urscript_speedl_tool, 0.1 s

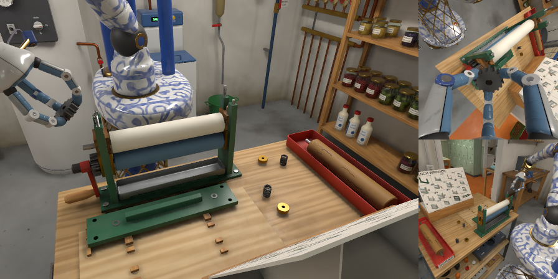R -282 255 497, 54 80 24, 71 -29 -65, 40, tips 0 -26 146, 25 15 146, -26 15 146. Base. Camera 519, 1 54 84, 100 -2 0

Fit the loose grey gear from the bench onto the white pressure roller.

speedl(in_tool([-0.092, -0.054, 0.072, -0.58, 0.97, -0.06]), a=5)
rq_move(209)
set_thumb([0.000, 0.000, 0.000])
set_index([0.000, 0.000, 0.000])
set_middle([0.000, 0.000, 0.000])
set_base([0.000, 0.000, 0.00])
